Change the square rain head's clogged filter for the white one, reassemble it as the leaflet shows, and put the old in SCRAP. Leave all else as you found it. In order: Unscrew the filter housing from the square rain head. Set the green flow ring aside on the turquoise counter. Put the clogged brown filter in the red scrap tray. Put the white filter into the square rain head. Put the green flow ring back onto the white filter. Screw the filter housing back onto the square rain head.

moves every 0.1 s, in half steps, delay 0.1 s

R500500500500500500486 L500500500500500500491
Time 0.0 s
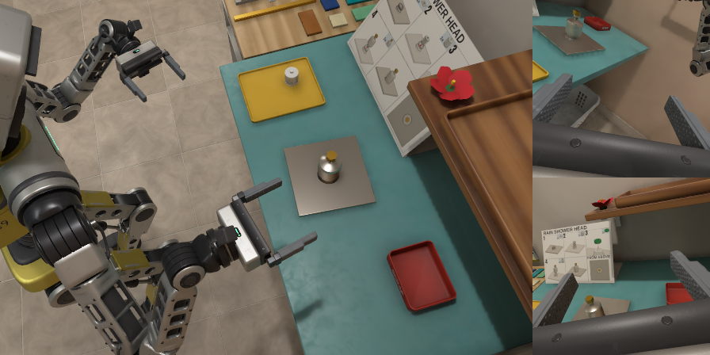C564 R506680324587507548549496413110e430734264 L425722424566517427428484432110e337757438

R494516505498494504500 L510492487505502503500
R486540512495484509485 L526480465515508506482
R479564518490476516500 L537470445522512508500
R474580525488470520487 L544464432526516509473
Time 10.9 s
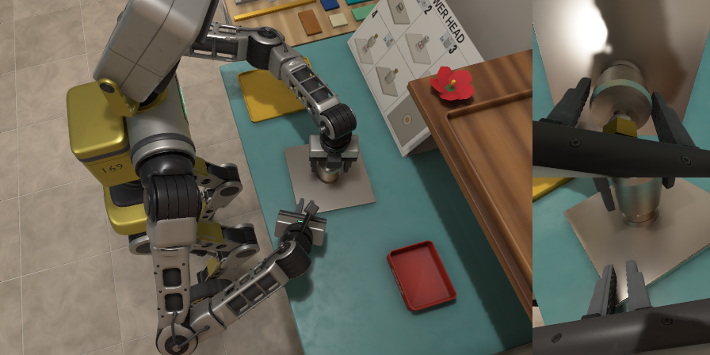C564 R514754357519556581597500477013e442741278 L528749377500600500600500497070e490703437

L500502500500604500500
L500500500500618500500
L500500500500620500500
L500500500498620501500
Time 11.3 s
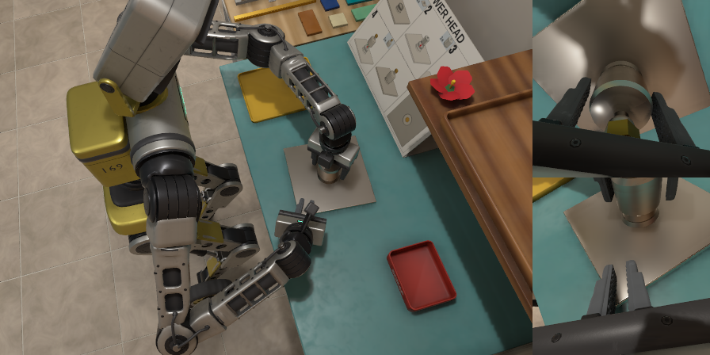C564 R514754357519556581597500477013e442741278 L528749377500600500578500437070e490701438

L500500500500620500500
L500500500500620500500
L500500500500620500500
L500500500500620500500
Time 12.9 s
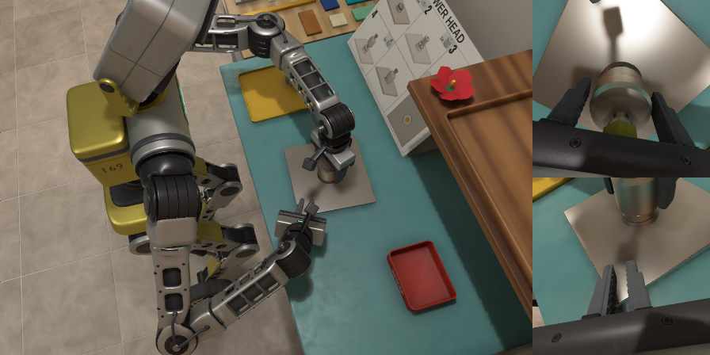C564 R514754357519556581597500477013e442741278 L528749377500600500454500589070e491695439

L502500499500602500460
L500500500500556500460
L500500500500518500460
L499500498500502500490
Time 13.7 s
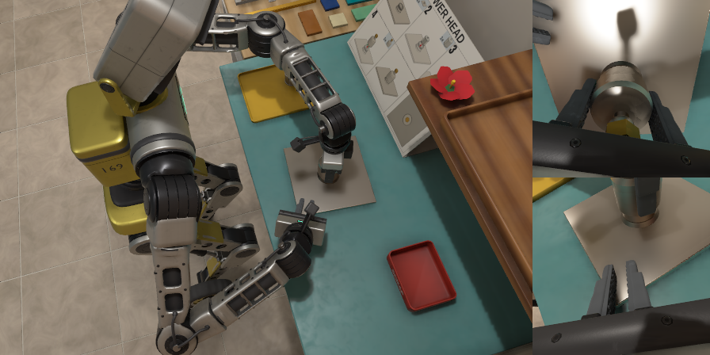C564 R514754357519556581597500477013e442741278 L528749377500600500502500600058e491694439

L500502500500378500500
L500502500500380500500
L500502500500380500500
L500502500500380500500
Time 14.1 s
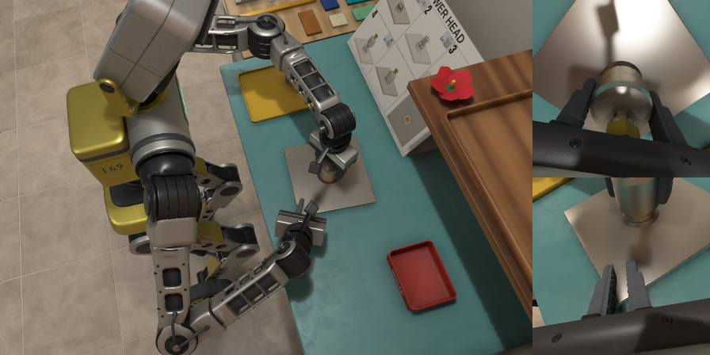C564 R513754357519556581597500477013e442741278 L528749377500600500424500565059e491695439

L500502500500380500500
L500502500500378500500e497516503
L500502500500378500500
L500502500500380500500
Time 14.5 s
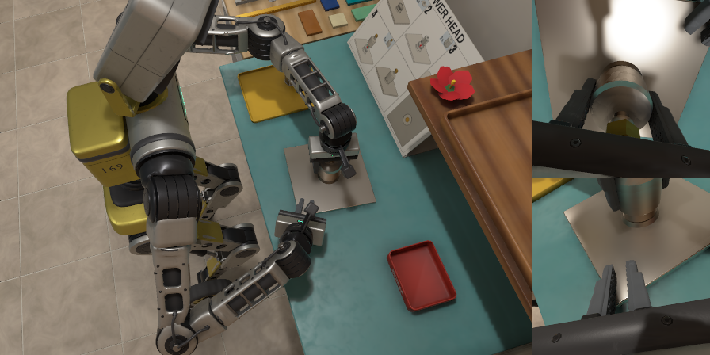C564 R514754357519556581597500477013e442741278 L528749377500600500402500482059e491697438

L500502500500380500500
L500502500502380499500
L500502500502380499500
L500502500500380500500
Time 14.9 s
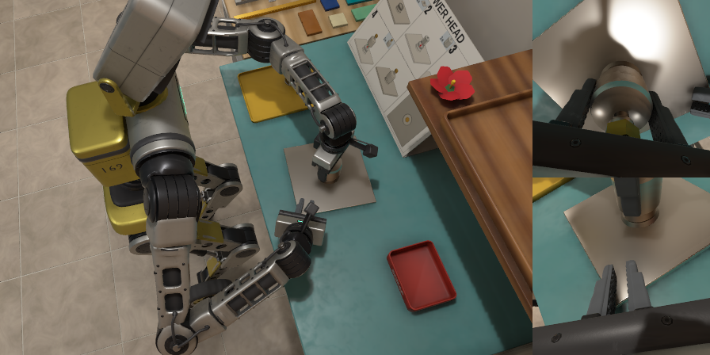C564 R514754357519556581597500477013e442741278 L528749377500600500452500412059e491698438

L500502500500380500500
L500502500500380500500
L499502498500380500500
L499502498500380500500
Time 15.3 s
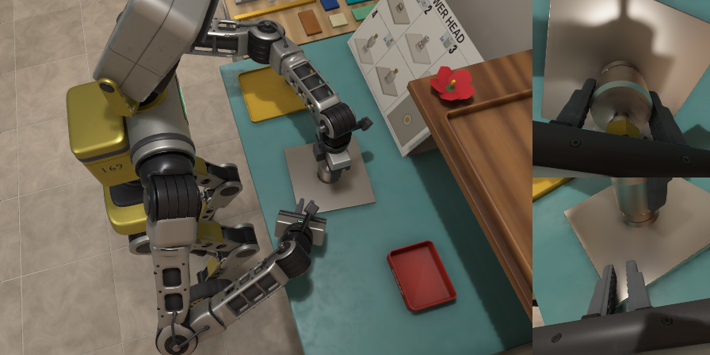C564 R514754357519556581597500477013e442741278 L528749377500600500538500408059e490700438

L499502498500380500500e499516493
L499502498500378500500
L499502498500398500500
L499502498500444500500
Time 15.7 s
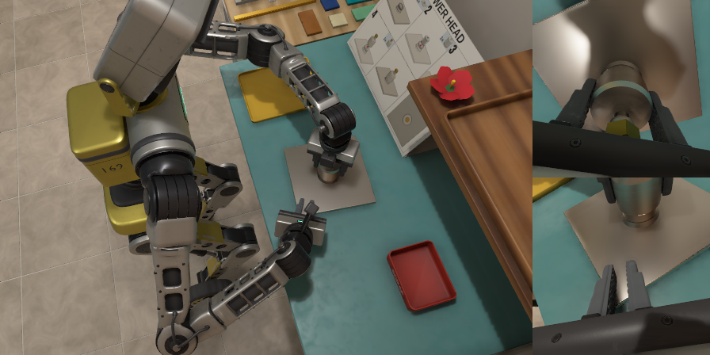C564 R514754357519556581597500477013e442741278 L528749377500600500596500472059e490702438

hold
hold
L500500500500500500500
hold
hold
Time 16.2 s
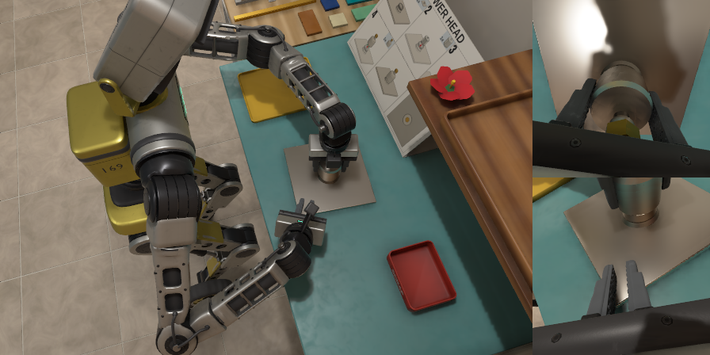C564 R514754357519556581597500477013e442741278 L528749377500600500600500497059e490703438

hold
L500500500500500500512
hold
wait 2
L500500500500502500500
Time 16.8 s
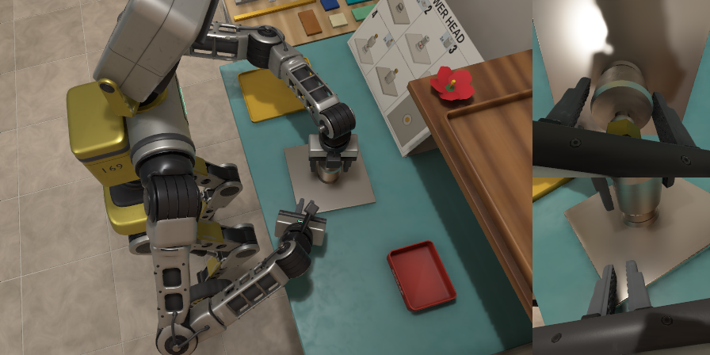C564 R514754357519556581597500477013e442741278 L528749377500600500600500497071e490703438

L500500500500532500500
L500502500500578500500
L500502500500610500500
L500500500500620500500
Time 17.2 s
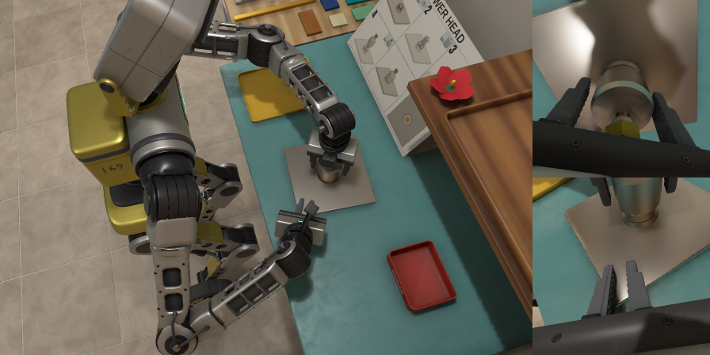C564 R514754357519556581597500477013e442741278 L528749377500600500592500460071e490702438

L500500500501620502500
L502500499500620500500
L502500499500620500500
L500500500500620500500
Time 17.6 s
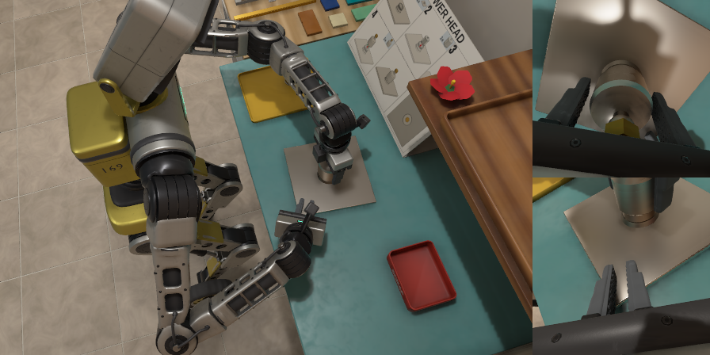C564 R514754357519556581597500477013e442741278 L528749377500600500527500404071e491699438

L500500500500620500500
L500500500500620500500
L500500500500620500500
L500500500500620500500
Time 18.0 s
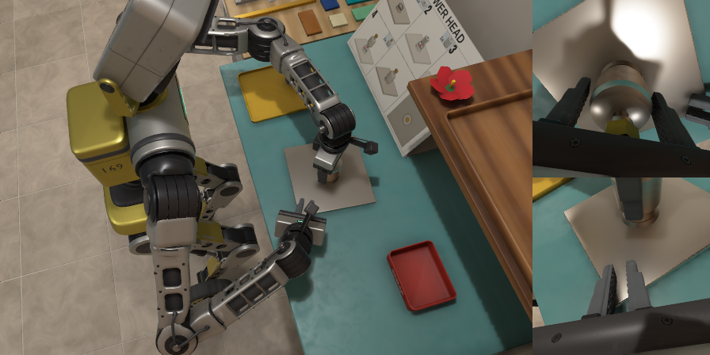C564 R514754357519556581597500477013e442741278 L528749377500600500442500419071e491697438

L503500500500620500500e500500500
L502500499500620500500
L500500500500620500500
L500500500500620500500
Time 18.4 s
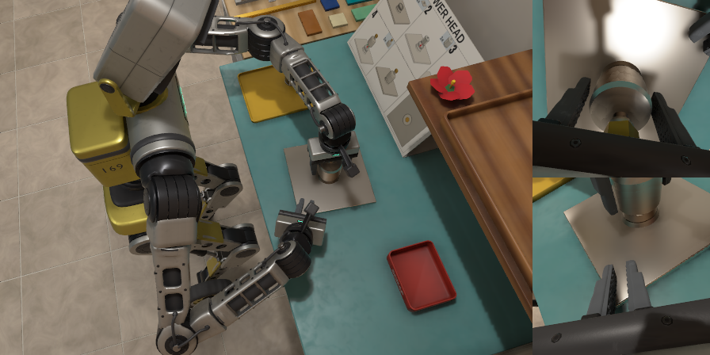C564 R514754357519556581597500477013e442741278 L528749377500600500400500494071e491697439

L500500500498620501500
L500500500500620500500
L501500502500620500500
L500500500501622502500
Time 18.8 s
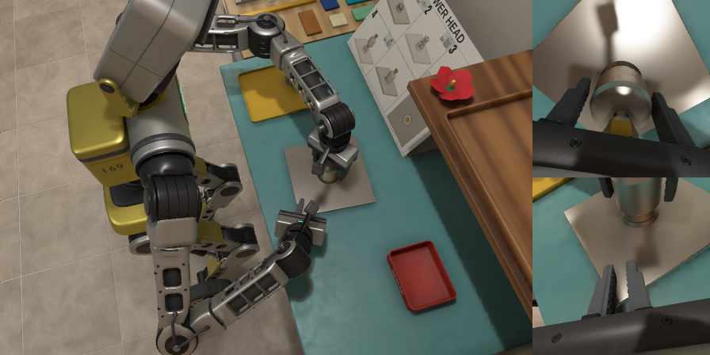C564 R514754357519556581597500477013e442741278 L528749377501600500432501574071e491695439

L500500500500620500500
L500500500500620500460
L500500500500590500460
L502500499500542500460
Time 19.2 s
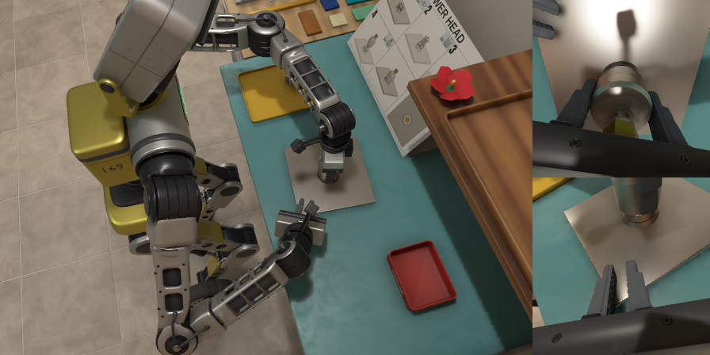C564 R514754357519556581597500477013e442741278 L528749377500600500513500599058e491694439

L502500499500510500490
L502500499500500500490
L502502499500468500490
L502502499500420500500
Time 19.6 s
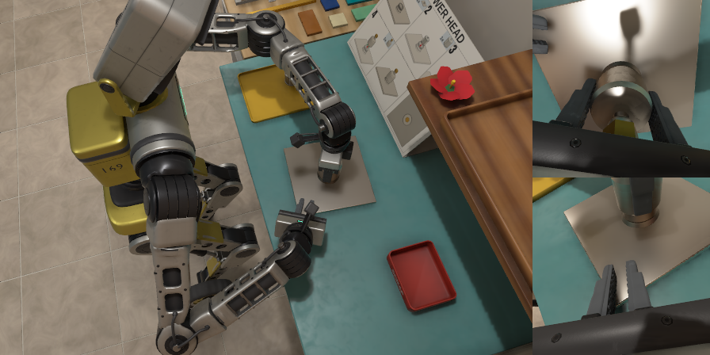C564 R513754357519556581597500477013e442741278 L528749377500600500520500598058e491694439

L502502499500388500500e500508497
L500502500500378500500
L500502500500378500500
L500502500500378500500
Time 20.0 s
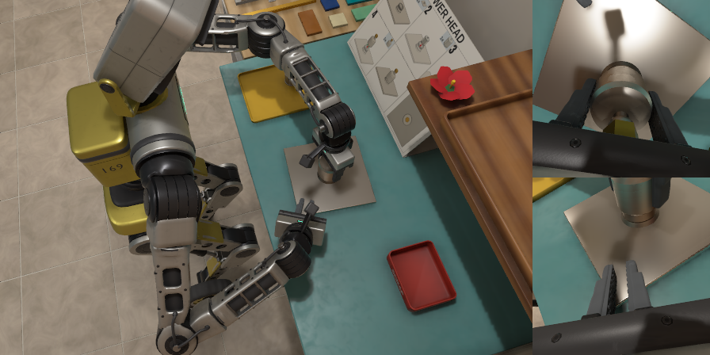C564 R514754357519556581597500477013e442741278 L528748377500600500444500583058e491695439

L500502500500378500500
L500502500500380500500
L500502500500380500500e499512498
L500502500500380500500
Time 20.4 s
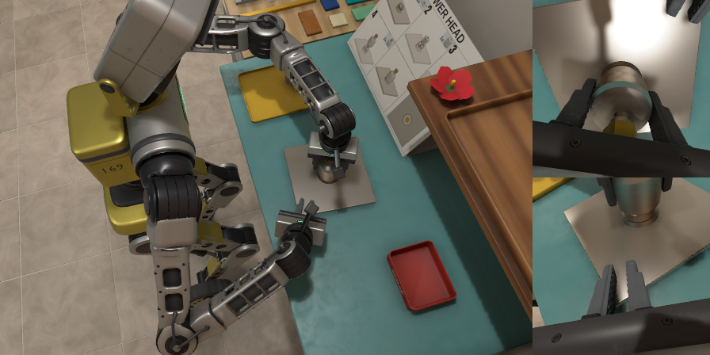C564 R514754357519556581597500477013e442741278 L528748377500600500400500509058e491695439

L498502501500380500500
L498502501500380500500
L498502501500380500500
L498502501500380500500
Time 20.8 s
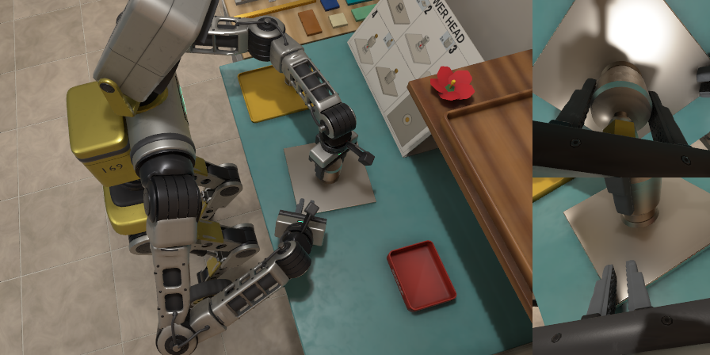C564 R514754356519556581597500477013e442741278 L529748377500600500431500428058e491697438

L497502500500380500500
L497502500500380500500
L497502500500380500500e499514498
L497502500500380500500
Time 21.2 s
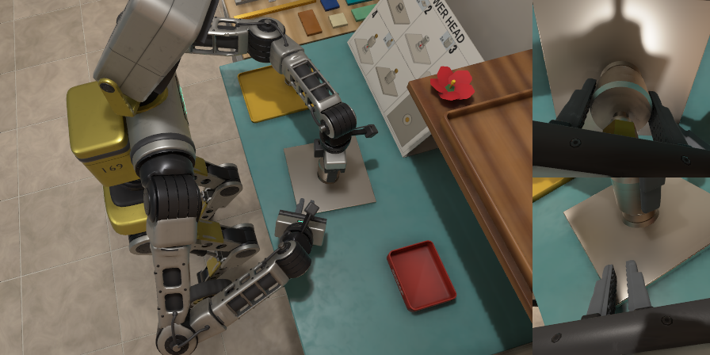C564 R514754357519556581597500477013e442741278 L529748377500600500512500401059e491698438

L499502498500380500500
L499502498500380500500
L499502498500380500500
L499502498500380500500
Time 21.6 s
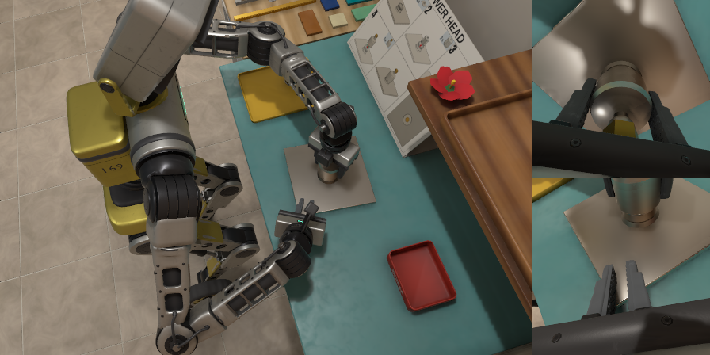C564 R513754357519556581597500477013e442741278 L528748377500600500585500447059e490700438

L499502498500410500500
L499502498500458500500
hold
hold
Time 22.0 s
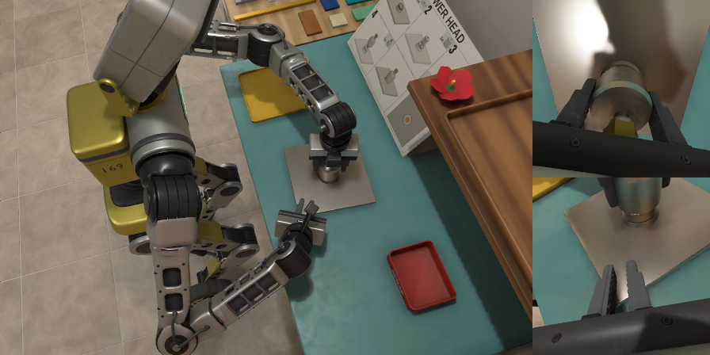C564 R514754357519556581597500477013e442741278 L528748377500600500600500497058e490702438

L499502498500500500512
hold
hold
hold
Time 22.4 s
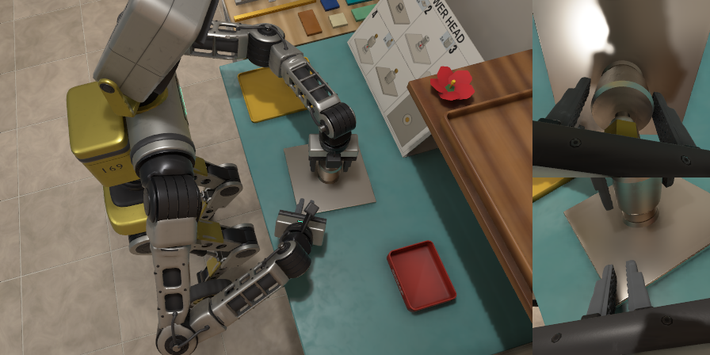C564 R514754357519556581597500477013e442741278 L528748377500600500600500497070e490702438

L502500499500512500500
L502500499500554500500
L500500500500598500500e502496499
L501500502500618500500
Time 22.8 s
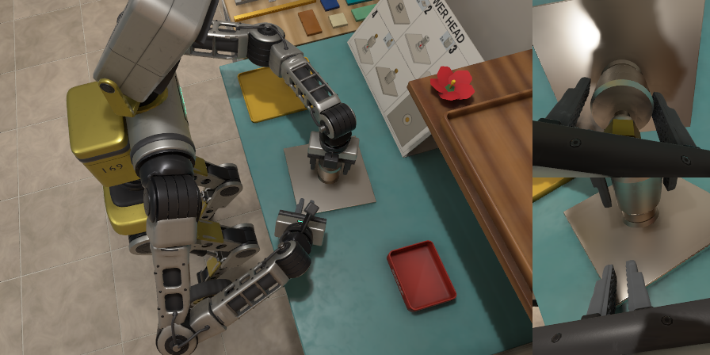C564 R514754357519556581597500477013e442741278 L528748377500600500595500470070e490701438

L501500502500620500500
L501500502500620500500
L500500500500620500500
L502500499500620500500
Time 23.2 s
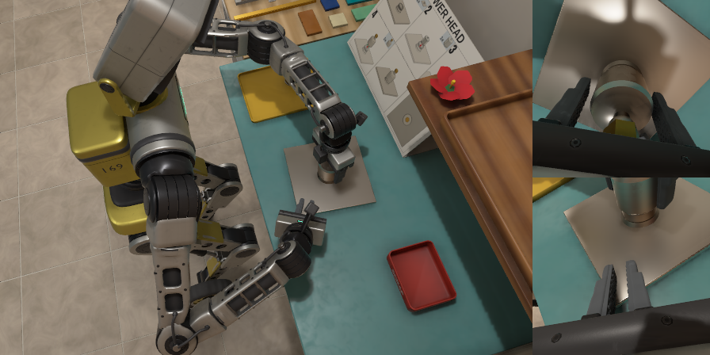C564 R514754357519556581597500477013e442741278 L528748377500600500537500407070e491699438

L500500500500620500500
L500500500500620500500
L500500500500620500500
L500500500500620500500
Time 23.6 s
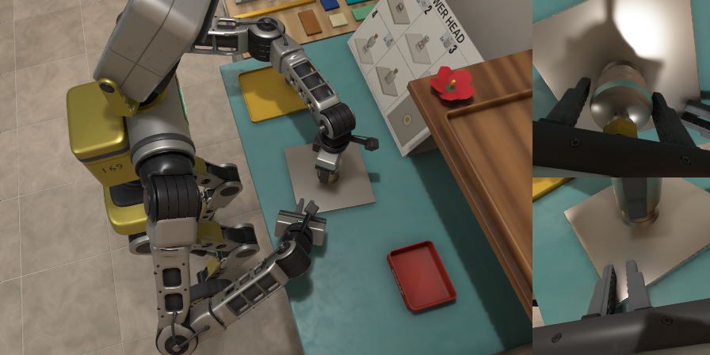C564 R514754357519556581597500477013e442741278 L528748377500600500451501413070e491697438

L500500500500620500500
L502500499498620501500e500500500
L502500499498620501500
L500500500500620500500
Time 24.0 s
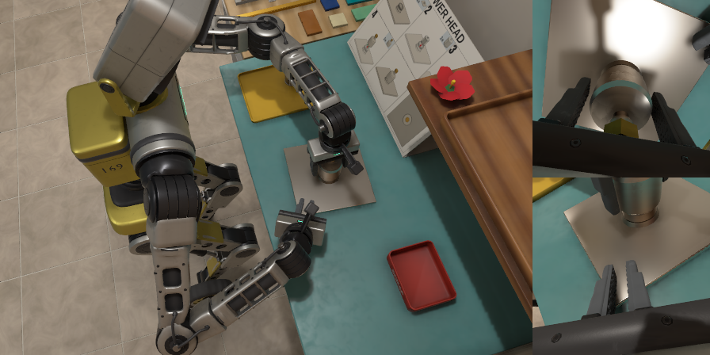C564 R513754357519556581597500477013e442741278 L528748377500600500401500483070e491696439

L500500500500620500500
L500500500500620500500
L500500500500620500500
L500500500500620500500
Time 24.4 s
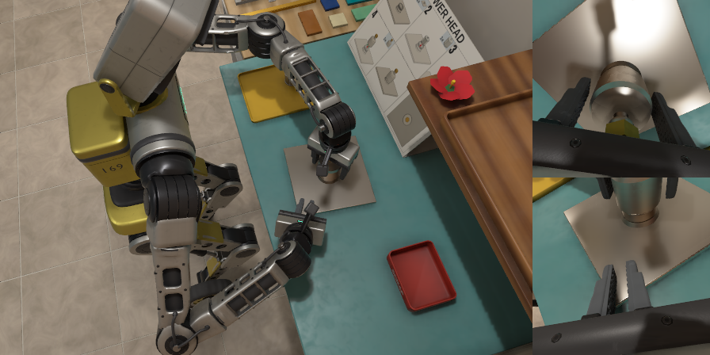C564 R514754357519556581597500477013e442741278 L528748377500600500425500566070e491695439

L500500500500620500500
L500500500500620500500
L500500500500610500460
L502500499500566500460
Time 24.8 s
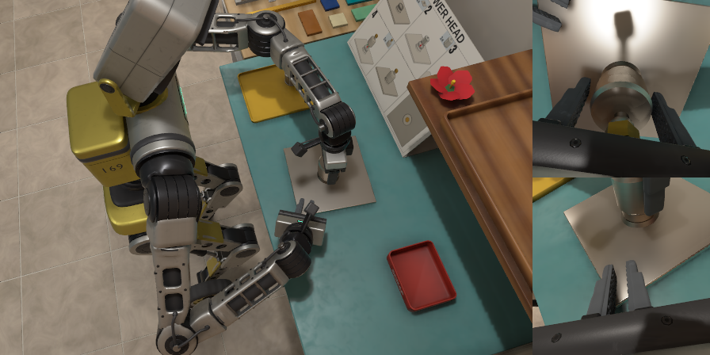C564 R514754357519556581597500477013e442741278 L528748377500600500503500600069e491694439

L502500499500524500460
L502500499500504500490
L502500499500488500490
L502502499500444500490
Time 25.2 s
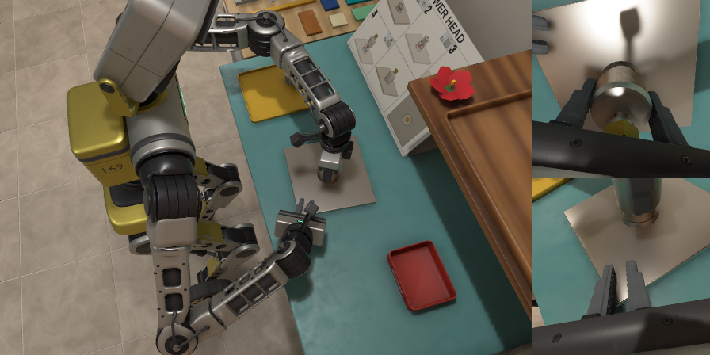C564 R513754357519556581597500477013e442741278 L528748377500600500522500597059e491694439

L502502499500402500500e500508497
L502502499500382500500
L502502499500378500500
L500502500500378500500
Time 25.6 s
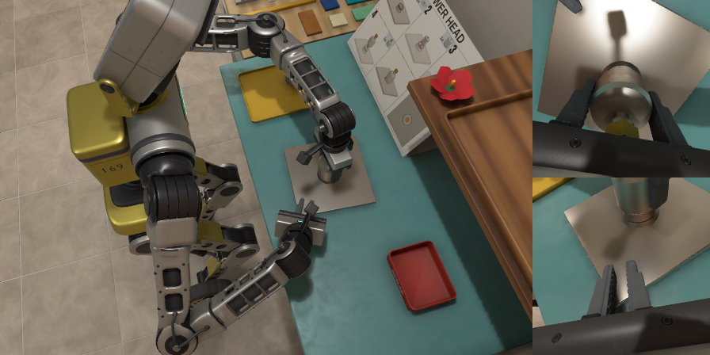C564 R513754357519556581597500477013e442741278 L528748377500600500454500589059e491694439

L501502502500378500500
L501502502500380500500
L501502502500380500500e500510497
L500502500500380500500
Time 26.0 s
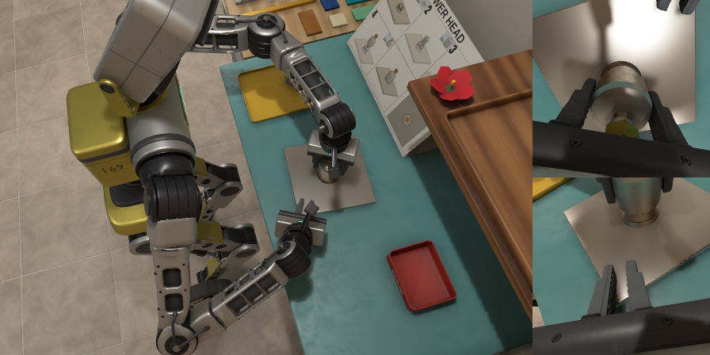C564 R513754356519556581597500477013e442741278 L528748377500600500402500520059e491695439

L498502501500380500500
L498502501500380500500
L498502501500378500500
L498502501500378500500
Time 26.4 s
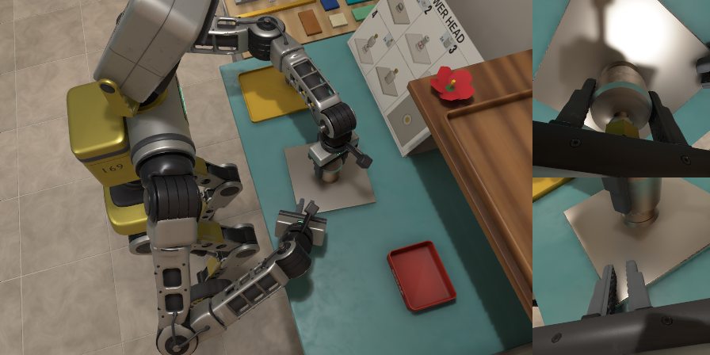C564 R514754356519556581597500477013e442741278 L529748377500600500423500436059e491696438

L498502501500380500500e497516503
L497502500500380500500
L497502500500380500500
L497502500500380500500
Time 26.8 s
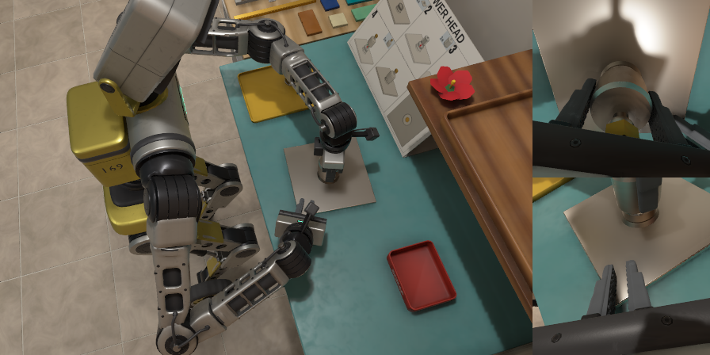C564 R514754357519556581597500477013e442741278 L529748377500600500502500400059e491699438

L497502500500380500500
L497502500500380500500
L497500497500380500500
L497496497500380500500
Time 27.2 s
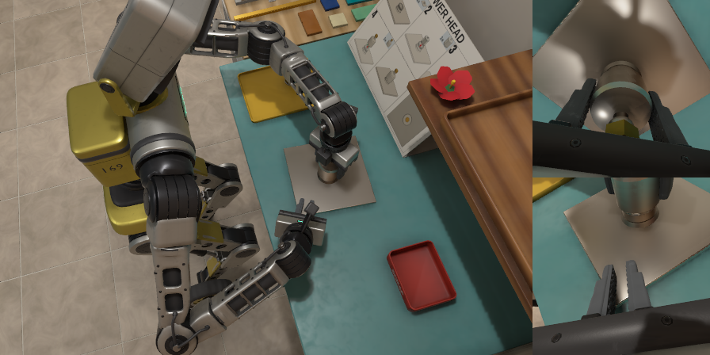C564 R514754357519556581597500477013e442741278 L529748377500600500579500439059e490700438

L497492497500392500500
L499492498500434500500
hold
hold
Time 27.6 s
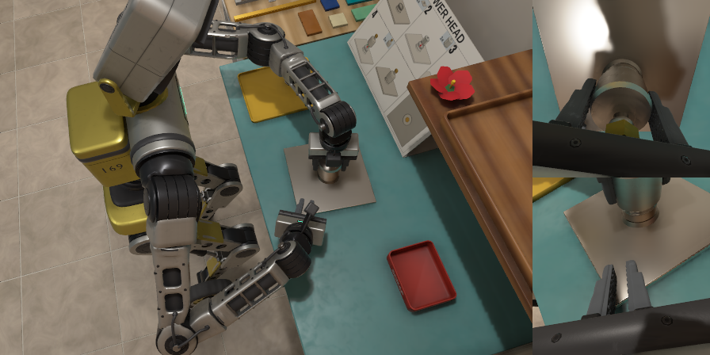C564 R513754357519556581597500477013e442741278 L528747377500600500600500496059e490701438

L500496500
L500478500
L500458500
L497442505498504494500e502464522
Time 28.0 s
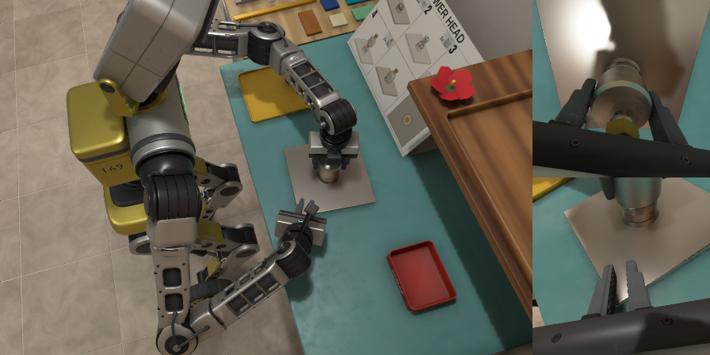C564 R514754357519556581597500477013e442741278 L528744377500600500600500496060e490700438

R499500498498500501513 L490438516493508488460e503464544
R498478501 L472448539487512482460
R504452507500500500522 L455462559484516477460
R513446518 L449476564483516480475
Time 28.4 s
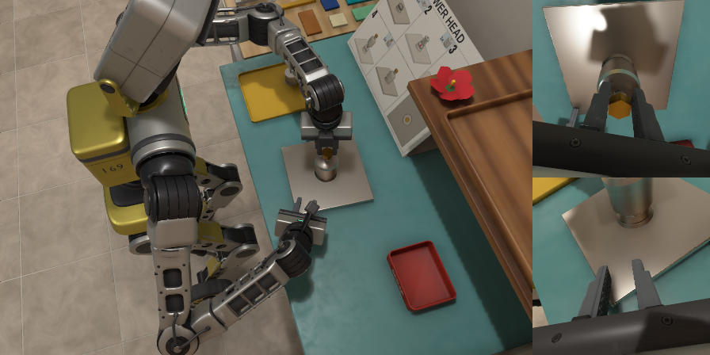C564 R514751357519556581597500477038e443740278 L524733383510599493599489490025e491694447

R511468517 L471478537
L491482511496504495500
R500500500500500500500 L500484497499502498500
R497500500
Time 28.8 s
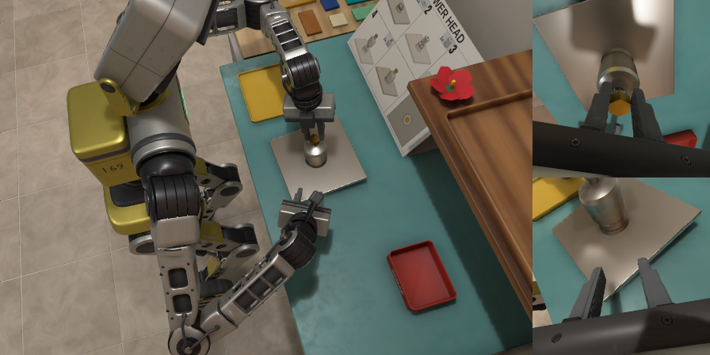C564 R516746359519556581597500477039e449739277 L519730389516598487597482485024e487696462

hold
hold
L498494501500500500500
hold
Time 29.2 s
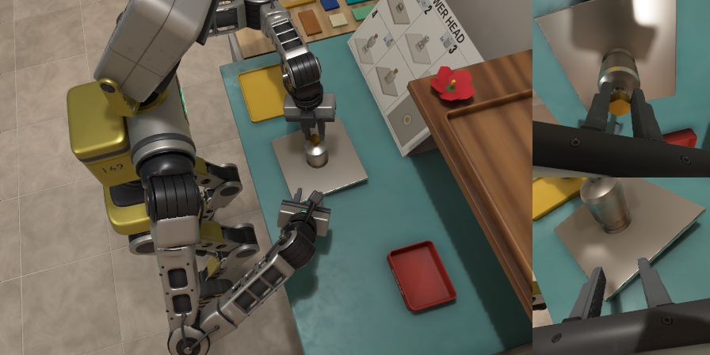C564 R515746359519556581597500477039e449739277 L519730389516598487597482485024e487696462

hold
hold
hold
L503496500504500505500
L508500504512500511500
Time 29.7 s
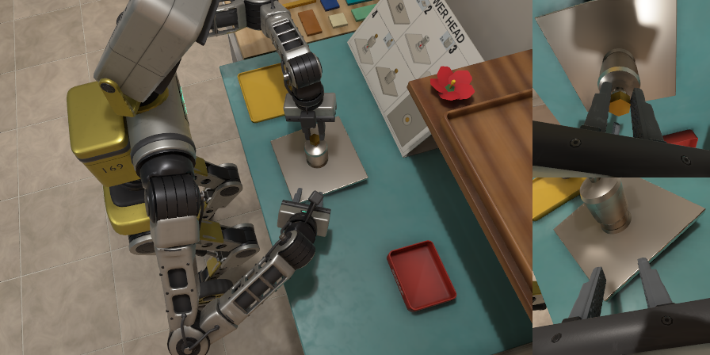C564 R515746359519556581597500477039e449739277 L519730389514598487597484485024e487696462

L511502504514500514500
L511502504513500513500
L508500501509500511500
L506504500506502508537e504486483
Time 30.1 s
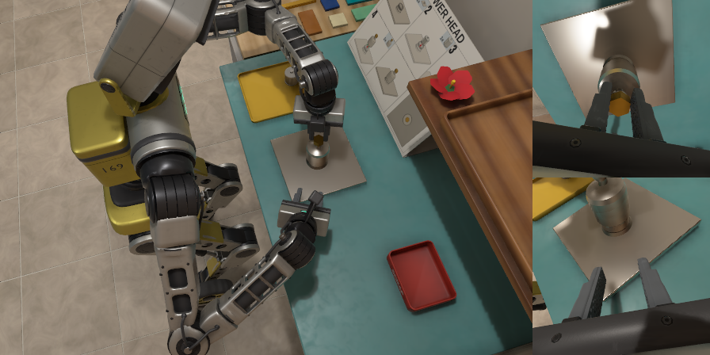C564 R515746359519556581597500477039e449739277 L522732390504600497599496484023e489694456

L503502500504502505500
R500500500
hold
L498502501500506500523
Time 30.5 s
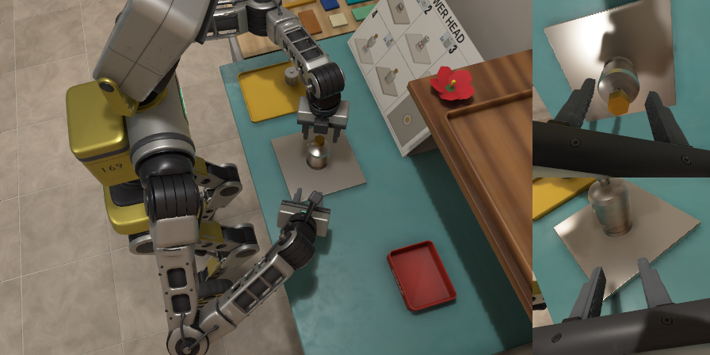C564 R515746359519556581597500477039e448739277 L522732390501600500599499483060e490692453

L499500498500548500500e501478504
L500496494500594500500
L500494494500616500500
L499494493500620500500
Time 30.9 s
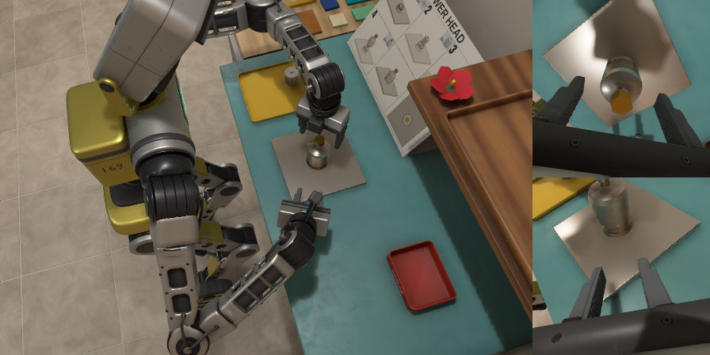C564 R515746359519556581597500477039e449739277 L522732390500600499581499441083e490689454

L499494493500620500500
L499494493500620500500
L499496493500620500500
L500496494500612500500
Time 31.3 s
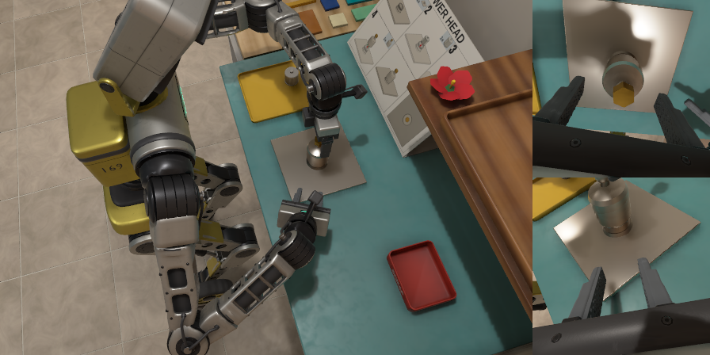C564 R515746359519556581597500477039e449739277 L522731388500600499505499400083e490688452

L500496497500570500500
L500498500499526498500
hold
L500500500
